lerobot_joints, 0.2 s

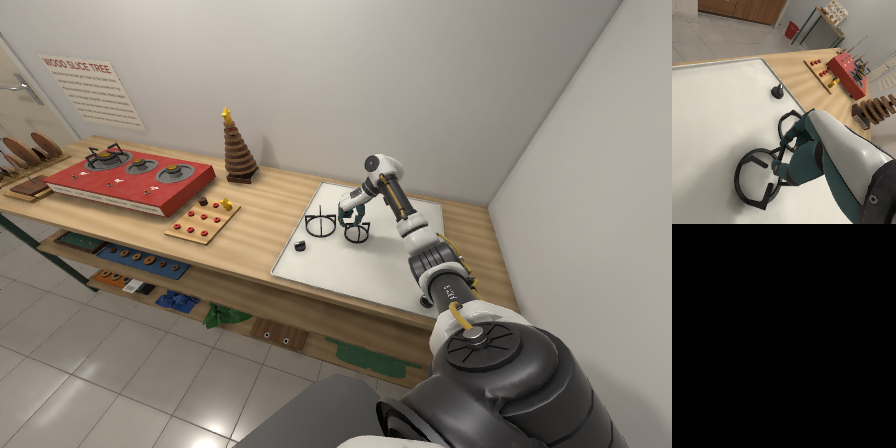R joints 36 42 75 71 -96 -62, 511 -434 61, 0 0 -100, 50 86 0, 12, tips 15 28 124, 16 66 125, 6 44 71, -9 40 63, -21 39 57. Torso joints 308. Base. Head -36 41. Camera 91 -54 611, 57 -43 -70, -58 -81 3
{"j1.pos": 36.5, "j2.pos": 41.9, "j3.pos": 74.6, "j4.pos": 71.5, "j5.pos": -95.8, "j6.pos": -62.4, "grip.pos": 13, "thumb_x.pos": 15.4, "thumb_y.pos": 27.7, "thumb_z.pos": 124.1, "index_x.pos": 15.7, "index_y.pos": 66.0, "index_z.pos": 125.3, "middle_x.pos": 6.4, "middle_y.pos": 43.6, "middle_z.pos": 71.4, "ring_x.pos": -9.5, "ring_y.pos": 40.0, "ring_z.pos": 63.5, "little_x.pos": -20.7, "little_y.pos": 39.2, "little_z.pos": 57.3, "t1.pos": 308.4, "forward.pos": 0.0, "left.pos": 0.0, "turn_left.pos": 0.0, "pan.pos": -35.5, "tilt.pos": 41.4}

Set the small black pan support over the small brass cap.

{"j1.pos": 36.5, "j2.pos": 41.9, "j3.pos": 74.7, "j4.pos": 71.4, "j5.pos": -95.8, "j6.pos": -62.3, "grip.pos": 0, "thumb_x.pos": 17.2, "thumb_y.pos": 46.3, "thumb_z.pos": 118.6, "index_x.pos": 18.4, "index_y.pos": 46.1, "index_z.pos": 118.3, "middle_x.pos": 6.4, "middle_y.pos": 43.6, "middle_z.pos": 68.4, "ring_x.pos": -9.5, "ring_y.pos": 40.0, "ring_z.pos": 61.4, "little_x.pos": -20.5, "little_y.pos": 39.2, "little_z.pos": 55.2, "t1.pos": 308.4, "forward.pos": -0.1, "left.pos": -0.1, "turn_left.pos": 0.0, "pan.pos": -35.5, "tilt.pos": 41.4}
